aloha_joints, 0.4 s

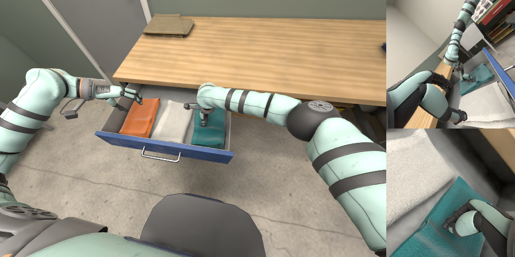R joints 91 16 -84 65 97 -84 96, 528 60 685, -49 1 -87, 87 0 -49, 0, tips 11 42 102, 18 38 104, 3 41 104. L joints 10 70 14 113 134 -74 -27, 454 312 872, 15 -30 -94, -42 84 -34, 53, tips 13 -6 105, 18 -72 105, 4 -72 105. Torso joints 141. Base. Head 12 46. Camera 206 18 1230, 47 14 -87, 19 -98 -5
[0.176, 1.229, 0.245, 1.981, 2.343, -1.292, -0.464, 0.66, 0.013, -0.006, 0.105, 0.018, -0.072, 0.105, 0.004, -0.072, 0.105, 1.583, 0.286, -1.471, 1.142, 1.695, -1.464, 1.675, 0.00, 0.011, 0.042, 0.102, 0.018, 0.038, 0.104, 0.003, 0.041, 0.104, 0.141, 0.000, 0.000, 0.000, 0.201, 0.800]

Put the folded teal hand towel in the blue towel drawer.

[0.176, 1.229, 0.245, 1.981, 2.343, -1.292, -0.464, 0.66, 0.013, -0.006, 0.105, 0.018, -0.072, 0.105, 0.004, -0.072, 0.105, 1.581, 0.326, -1.495, 1.286, 1.676, -1.478, 1.791, 0.00, 0.018, 0.071, 0.081, 0.015, 0.017, 0.091, 0.005, 0.031, 0.098, 0.141, 0.000, 0.000, 0.000, 0.200, 0.800]
